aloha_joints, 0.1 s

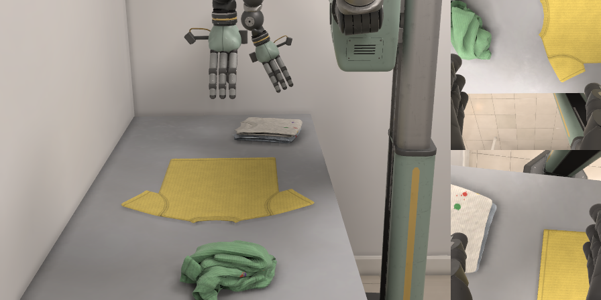R joints 122 47 -131 134 -69 26 64, 296 -241 254, -38 -1 -92, -23 97 9, 126, tips 0 -75 145, 23 74 147, 0 74 147, -23 74 147. L joints -6 129 12 125 -68 33 -132, 396 395 399, 0 0 -100, 0 -100 0, 126, tips 0 76 145, 23 -74 147, 0 -74 147, -23 -74 147. Torso joints 835. Base. Camera 200 1886 763, 13 -93 -33, -99 -13 -3
[-0.110, 2.250, 0.208, 2.174, -1.189, 0.575, -2.311, 1.00, 0.000, 0.076, 0.145, 0.023, -0.074, 0.147, 0.000, -0.074, 0.147, -0.023, -0.074, 0.147, 2.126, 0.825, -2.281, 2.340, -1.198, 0.461, 1.125, 1.00, 0.000, -0.075, 0.145, 0.023, 0.074, 0.147, 0.000, 0.074, 0.147, -0.023, 0.074, 0.147, 0.835, 0.000, 0.000, 0.000]

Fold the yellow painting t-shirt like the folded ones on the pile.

[-0.105, 2.245, 0.201, 2.172, -1.193, 0.573, -2.302, 1.00, 0.000, 0.076, 0.145, 0.023, -0.074, 0.147, 0.000, -0.074, 0.147, -0.023, -0.074, 0.147, 2.126, 0.824, -2.281, 2.340, -1.198, 0.462, 1.125, 1.00, 0.000, -0.075, 0.145, 0.023, 0.074, 0.147, 0.000, 0.074, 0.147, -0.023, 0.074, 0.147, 0.835, 0.000, 0.000, 0.000]
